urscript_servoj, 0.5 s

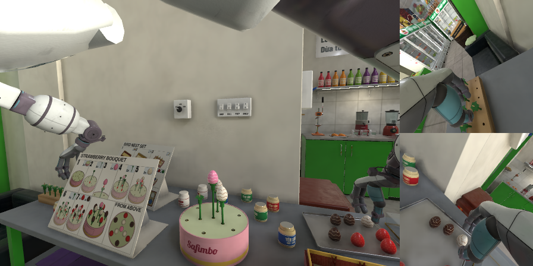R joints 85 49 -91 41 118 -37 -39, 865 -596 58, 1 0 -100, 96 27 1, 45, tips 21 25 153, 33 90 155, 9 91 155. L joints 109 58 -123 73 74 -89 121, 663 659 131, -16 -5 -99, 26 -96 1, 31, tips 21 -32 153, 34 -84 155, 9 -84 155. Torso joints 533. Base. Camera 34 -296 417, 92 37 -9, 37 -93 -2
servoj([1.4810, 0.8593, -1.5846, 0.7186, 2.0556, -0.6522, -0.6848]) # right
rq_move(159) # right
set_thumb([0.021, 0.025, 0.153]) # right
set_index([0.033, 0.090, 0.155]) # right
set_middle([0.009, 0.091, 0.155]) # right
servoj([1.9056, 1.0115, -2.1418, 1.2792, 1.2852, -1.5612, 2.1073]) # left
rq_move(188) # left
set_thumb([0.021, -0.032, 0.153]) # left
set_index([0.034, -0.084, 0.155]) # left
set_middle([0.009, -0.084, 0.155]) # left
set_torso([0.533])
set_base([0.000, 0.000, 0.0000])

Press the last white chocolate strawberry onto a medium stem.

servoj([1.4370, 0.8287, -1.5475, 0.6653, 2.0711, -0.6437, -0.7340]) # right
rq_move(181) # right
set_thumb([0.021, 0.030, 0.153]) # right
set_index([0.033, 0.084, 0.155]) # right
set_middle([0.009, 0.085, 0.155]) # right
set_thumb([0.021, -0.032, 0.154]) # left
set_index([0.034, -0.083, 0.155]) # left
set_base([0.000, 0.000, -0.0001])
